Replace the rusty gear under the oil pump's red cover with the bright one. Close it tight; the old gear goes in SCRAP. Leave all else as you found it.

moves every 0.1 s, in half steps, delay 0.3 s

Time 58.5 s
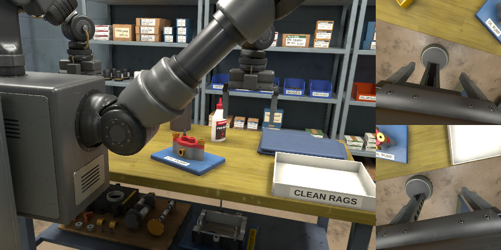C516 R539554454500600500597500475110e535478391 L421553482500600500597500476110e361477501

hold
R500496500 L500496500
R500484500e500486500 L500486500e500486500
R500470500e500470500 L500470500e500470500
R499456499e500456500 L499456499e500456500
R499446499e496450498 L499446499e497450497
R499444499e496450498 L499444499e497450497
R499452501e499454501 L499452501e499454499
R499454501e499454501 L499454501e499454499
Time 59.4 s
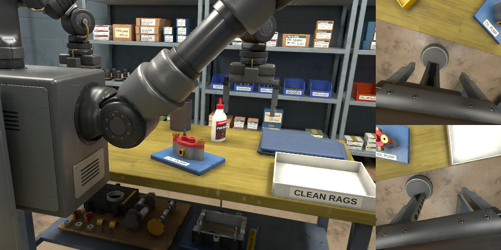C516 R539548454500600500597500475110e534470391 L421547481500600500597500476110e360469501

R500456500e500454500 L501456501e500454500
R500456500e501456499 L500456500e501456501
R500456500e500456500 L499456499e501456501
R500454500e500456500 L499454499e500456500
R499456499e500456500 L500456500e500456500
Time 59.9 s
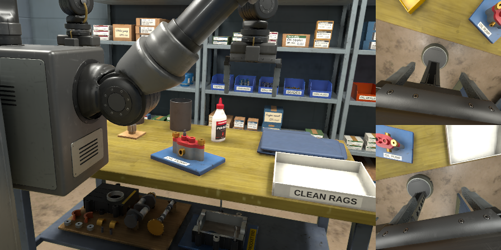C516 R539535455500600500597500475110e534458391 L421534482500600500597500475110e360457500

R500456500e501456499 L500458500e500456500
R500464500e504460502 L500464500e503460503
R500476500e508470500 L500476500e504470507
hold
L500498500
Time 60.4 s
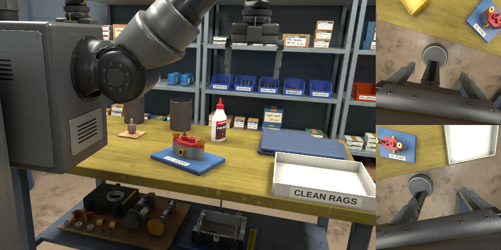C516 R539525454500600500597500475110e534449391 L421524481500600500597500476110e360448500

hold
hold
hold
hold
B500500495
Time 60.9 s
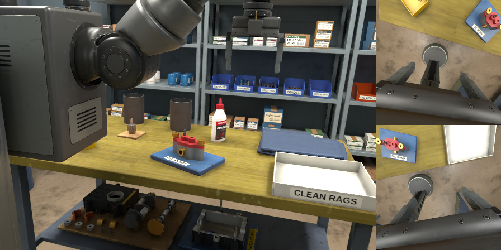C516 R539522455500600500597500475110e535445391 L421521482500600500597500475110e361444501

B500500484
B500500469
R502500496 B500500454
B500500442
B500500433
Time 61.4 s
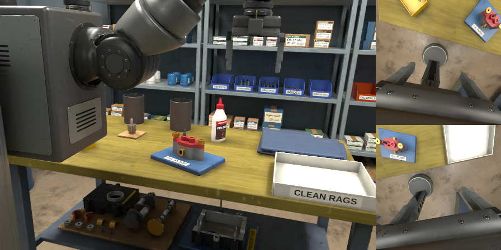C516 R539522452500600500596500474110e534445389 L422521481500600500597500474110e362444502

R502500496 L503498497 B500500427
B500500423
R499498499 B500500425
B500500428
B500500435
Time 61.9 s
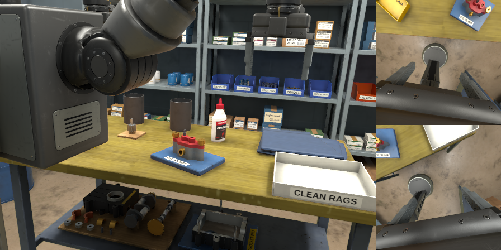C516 R547522417500600500587500451110e525445354 L440521474500600500588500452110e390444509

L497500500 B500500443
B500500455
R498500504 B500500470
L498500504 B500500485
R498498507 L497500506
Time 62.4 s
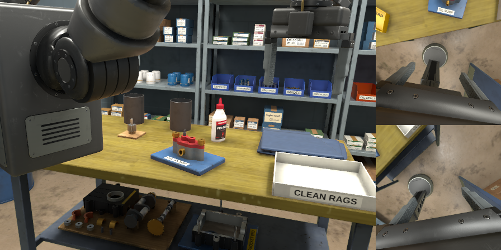C516 R547522385500600501575501433110e513445331 L455521464500600500575500434110e410444509

hold
hold
R500500500
hold
hold
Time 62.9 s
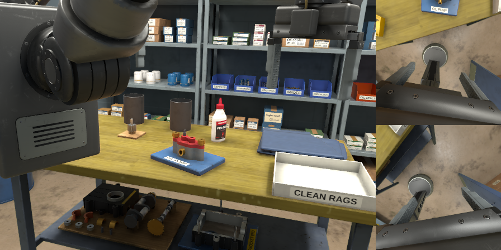C516 R545522378500600500571500429110e509445325 L458521461500600500571500429110e416444509

L500500500
hold
hold
hold
L507510507500498500460e497496497
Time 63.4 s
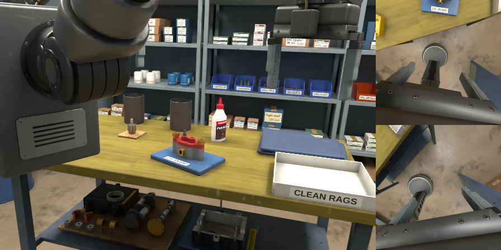C516 R545522377500600500571500429110e509445325 L458521461500600500571500429110e416444509

L519522518500494500460e499498499
L537540534500490500460e511512506
L549554548500488500460
L560568559500486500460
L564572564500486500460
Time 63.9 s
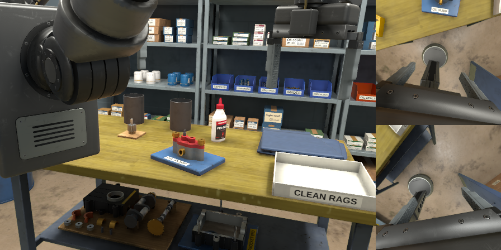C516 R545522378500600500571500429110e509445325 L459523463500600500572500431102e416444509

L564574564501486499472
L564572564501486499500
L564572564501486499500
L564574564500486497500
L566576564500486497500
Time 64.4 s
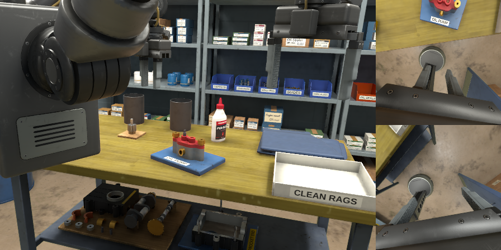C516 R545522378500600500571500429110e509445325 L475541478499600500580500440030e427458514

L566574564501486499500
L566574564500486500500
L565572562501486499500
L565574562500486497500
L564572561500486497500
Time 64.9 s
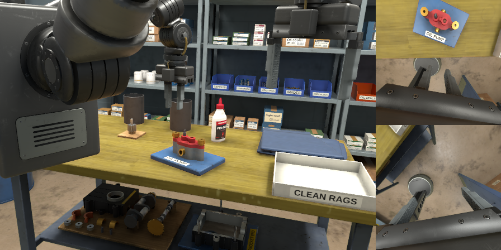C516 R545522378500600500571500429110e509445325 L490558492500600500586500450030e435470515

L558566558501486499500
L551558551501488499500
L539544537501490499500
L527530524501492499500
L514512512
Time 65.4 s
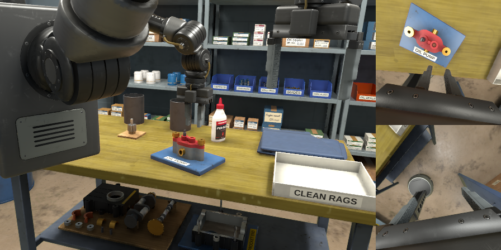C516 R545522378500600500571500429110e509445325 L507578509500600500592500462030e448490509

hold
hold
hold
L500500500
hold
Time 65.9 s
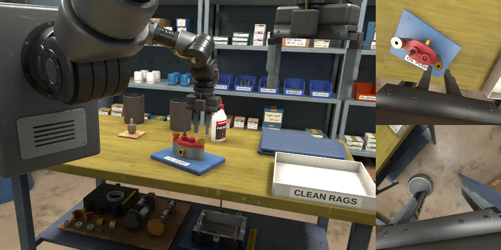C516 R545522378500600500571500429110e509445325 L512583513500600501594500466030e451494506

hold
hold
hold
L500510500500502500500
L499522501499506501500
L501534501
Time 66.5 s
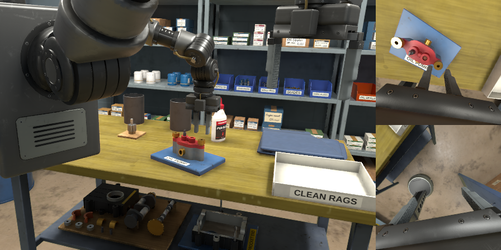C516 R545522378500600500571500429110e509445325 L512583513500600501594500466030e451494506

L501536501
L500530500501504499500
L499520501501510499500
hold
L500502500
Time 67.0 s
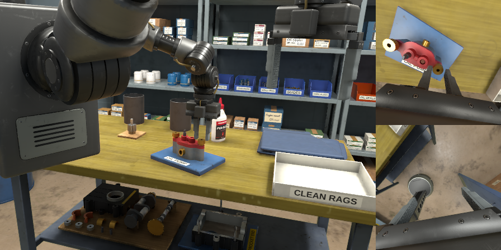C516 R545522378500600500571500429110e509445325 L512590514500600500593500462030e452499505

hold
hold
hold
L500500500500500500470
hold
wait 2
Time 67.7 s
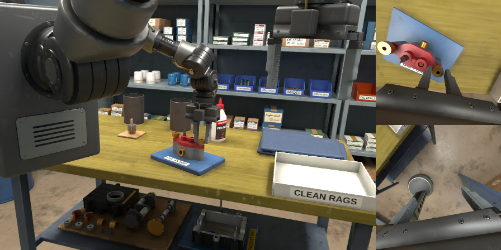C516 R545522378500600500571500429110e509445325 L512591514500600501591500459030e452498505

L500498500499486499500
L500498500499458499500
L500498500499428499500
L501498499499404499500
L501498499499392499500
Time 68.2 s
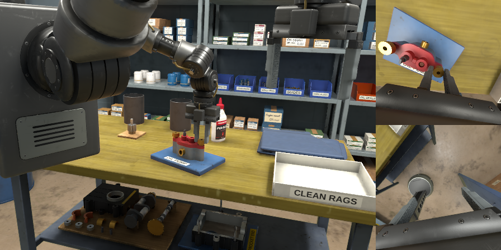C516 R545522378500600500571500429110e509445325 L512591514500600501592500462026e452499505

L501498499500386500500
L501498499500386500500
L501498499500388500500
L501500499501388499500e500510500
L501500499501388499500
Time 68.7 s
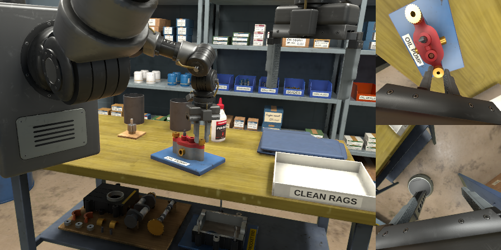C516 R545522378500600500571500429110e509445325 L512591514500600500592500540026e453504506

L501500499500386500500e501498501
L501500499500386500500e500496503
L501500499501388499500e497492503
L500500500500386500500
L500500500500388500500e499500501
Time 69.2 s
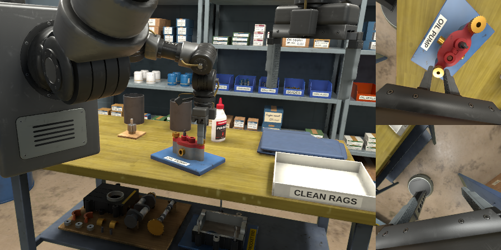C516 R545522378500600500571500429110e509445325 L512591514500600500507500600026e453506506

L500500500501386501500e503498497
L500500500501386501500
L500500500501386501500e503502497
L500500500501386501500e503498500
L500500500501386501500e502494496
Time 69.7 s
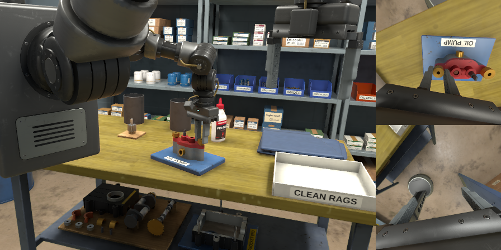C516 R545522378500600500571500429110e509445325 L512591514500600500428500569026e453506506

L500500500501386501500
L500500500501386501500e503500497
L500500500499386501500e501502499
L500500500499386501500e501496499
L500500500499384501500e501500499
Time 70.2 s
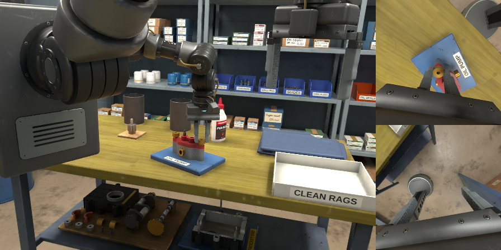C516 R545522378500600500571500429110e509445325 L512591514500600500403500478026e453507506

L500500500499384501500e501498499
L500500500499386501500e501498499
L500500500499386501500
L500500500500386500500e500502500
L500502500500386500500e500502500
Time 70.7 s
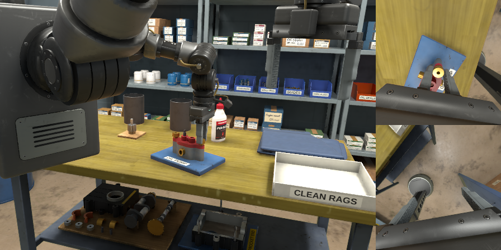C516 R545522378500600500571500429110e509445325 L512591514500600500475500403026e452506506

L501502499500388500500
L501502499500386500500
L501502499499396499500
L501502499499408499500
L501502499500436500500
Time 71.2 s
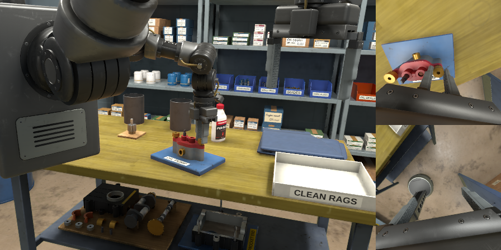C516 R545522378500600500571500429110e509445325 L512591514500600500559500419026e453507506

L501502499500468500500
hold
hold
L501502499500502500510
L501502499500502500504
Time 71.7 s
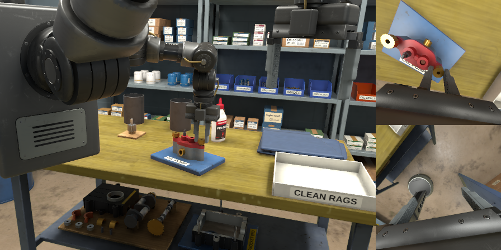C516 R545522378500600500571500429110e509445325 L512591514500600500596500473026e454511505

hold
hold
L499498501499502499500
L499488501499516499500
L500480500500538500500e497470508
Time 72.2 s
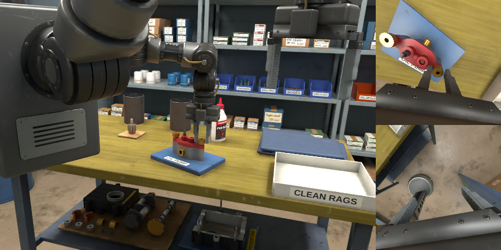C516 R545522378500600500571500429110e509445325 L512591514500600500596500473030e454511504

L500482500500572500500e496460504
L499490499500600500500
L497496500500616500500
L499500501500620500500
L500500503500620500500
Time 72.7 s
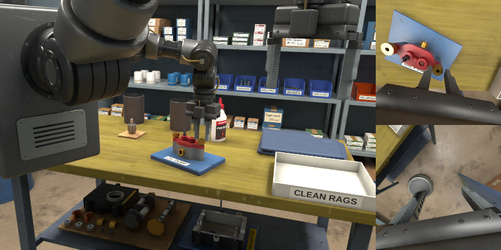C516 R545522378500600500571500429110e509445325 L512589514500600500586500449030e453507506

L500500500500620500500
L499500499500620500500
L499498499500618500500e499486499
L500498500500618500500e499494501
L500500500499620499500e500500500
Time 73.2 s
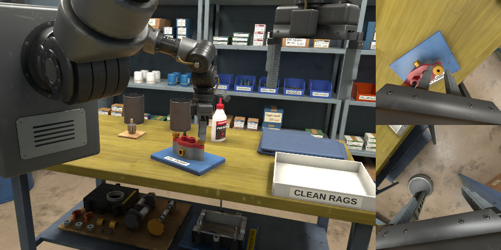C516 R545522378500600500571500429110e509445325 L512588514500600500490500401030e452500506

L501500501500620500500e500500500
L499500501500618500500e500500500
L500500500500620500500e500500500
L500500500500620500500e500500500
L500500500500620500500e501504499
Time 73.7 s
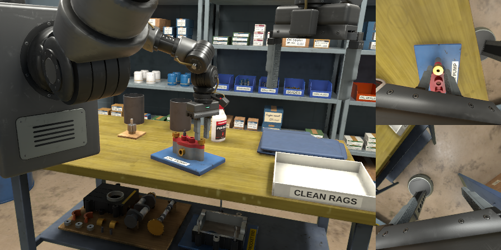C516 R545522378500600500571500429110e509445325 L512588514500600500409500458030e452499506

L500500500500620500500e500500500
L500500500500620500500e500500500
L500500500500620500500e500500500
L500498500500620500500e500500500
L499500499500620500500e500500500
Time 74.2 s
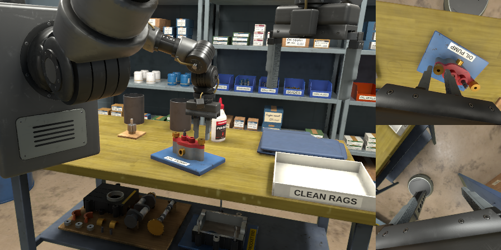C516 R545522378500600500571500429110e509445325 L512588514500600500413500549030e452499506

L500500500500622500500e499496501
L499500501500620500500e500500500
L499498501500620500500e500500500
L500500500500620500500e498502504
L500500500499620499500e500500500
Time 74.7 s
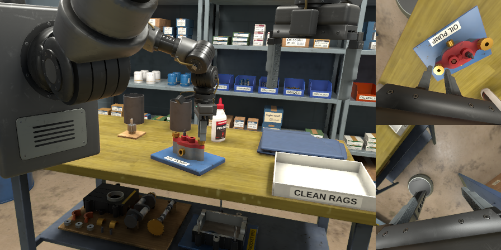C516 R545522378500600500571500429110e509445325 L512588513500600500498500600030e452499506

L500500500499622501500e500500500
L499500501500622500500
L500500500500620500500
L499500501500618500500e499480496
L499502499500614500500
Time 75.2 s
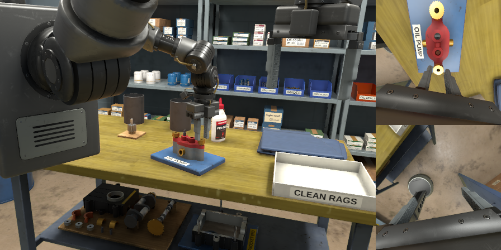C516 R545522378500600500571500429110e509445325 L512588514500600500586500551030e452499506

L500510500500588500500
L499516499500560500500
L500514500500530500500
hold
hold
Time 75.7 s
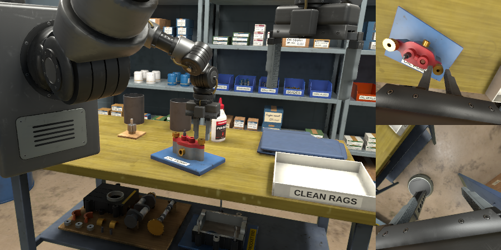C516 R545522378500600500571500429110e509445325 L512590514500600500589500454030e452495504

hold
L499500501500500500470
hold
L500500500
hold
L500500500500484500500
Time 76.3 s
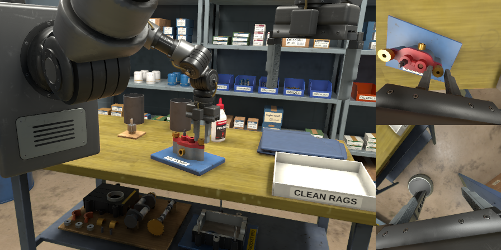C516 R545522378500600500571500429110e509445325 L512591514500600500585500447026e452494504

L500500500500456500500
L501500499499426499500
L501500499499402499500
L501500499499388499500
L501500499499386499500e499534511
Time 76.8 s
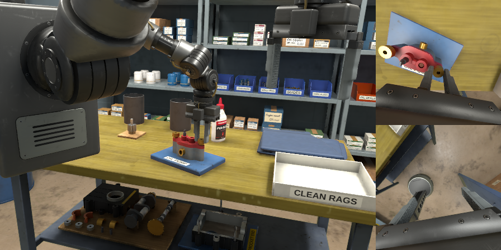C516 R545522378500600500571500429110e509445325 L512591514500600501593500464025e452496504

L501500499500384500500
L501500499500384500500
L501500499500382500500
L501500499500384500500
L501500499500386500500e503512503
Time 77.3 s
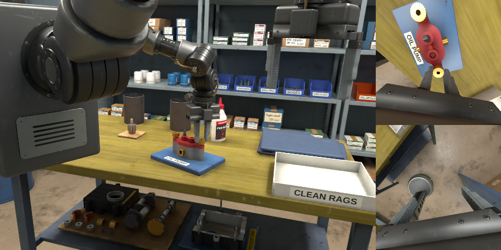C516 R545522378500600500571500429110e509445325 L512591514500600500588500547025e452502506

L501500499500384500500e501502504
L501500499500384500500e500494500
L501500499500382500500
L501500499500384500500e500500500
L501500499500384500500
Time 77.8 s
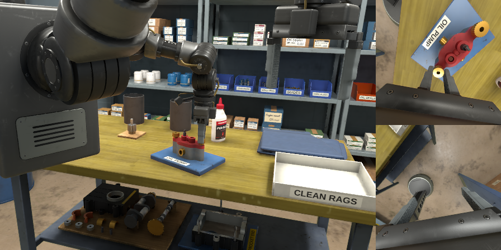C516 R545522378500600500571500429110e509445325 L512591514500600500508500600025e453506506

L501500499500384500500e499498499
L500500500500384500500e497498500
L500500500500384500500e497494503
L500500500501384501500
L500500500501384501500e503500500
